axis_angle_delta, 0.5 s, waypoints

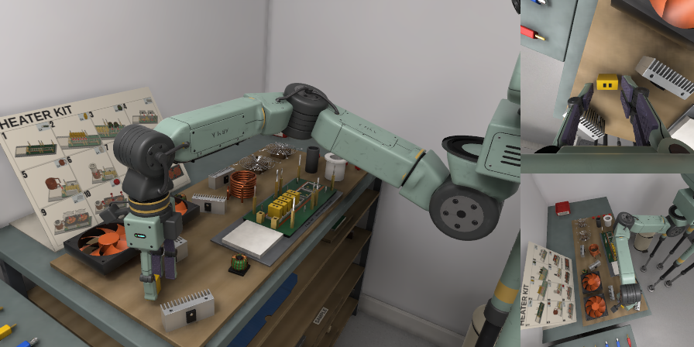R 640 380 52, 0 0 -100, 42 -91 0, 46. Base. Camera 203 724 514, 50 -75 -42, -82 -57 4

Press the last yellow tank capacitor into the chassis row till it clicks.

position: 0.0 0.0 -0.8; rotation: 0.90 -0.36 -0.24 0.1; gripper: 2.1
base: 0.0 0.0 0.0
